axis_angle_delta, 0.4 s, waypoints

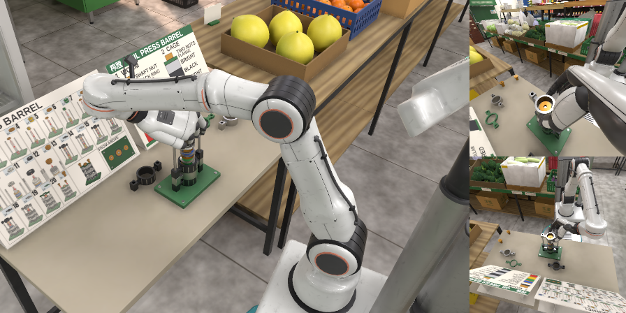R 534 -165 222, 12 -59 -80, -98 -20 0, 32, tips 20 28 176, 21 100 178, 9 64 89, -15 61 80, -31 59 72. Base. Camera 73 635 959, 27 -69 -67, -91 -41 6

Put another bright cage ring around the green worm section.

position: 0.0 0.0 -0.6; rotation: 0.13 -0.99 0.07 0.4; gripper: 1.7; thumb: 0.4 2.9 -0.6; index: 0.4 -2.6 -0.7; middle: 0.0 0.0 0.0; ring: 0.0 0.0 0.0; little: 0.1 0.0 0.0
base: 0.0 0.0 0.0
